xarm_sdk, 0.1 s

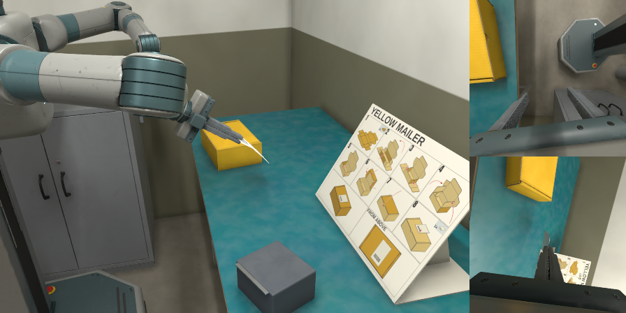R 619 -217 180, 82 1 -58, 58 0 82, 0. L 443 221 123, -3 0 -100, -100 -6 3, 100. Base. Camera 329 -1183 612, 25 86 -44, 95 -30 -5
right.set_servo_cartesian([619.4, -216.8, 180.1, 125.3, -0.1, 90.4])
right.set_gripper_position(2)
left.set_servo_cartesian([443.2, 221.3, 123.3, 178.5, 0.1, -86.4])
left.set_gripper_position(664)
base.move(0.0, 0.0, 0.0)

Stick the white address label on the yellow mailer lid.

right.set_servo_cartesian([628.7, -134.2, 181.7, 125.0, 0.1, 90.1])
right.set_gripper_position(0)
left.set_servo_cartesian([443.1, 221.3, 123.7, 178.5, 0.1, -86.4])
base.move(0.1, 0.0, 0.0)
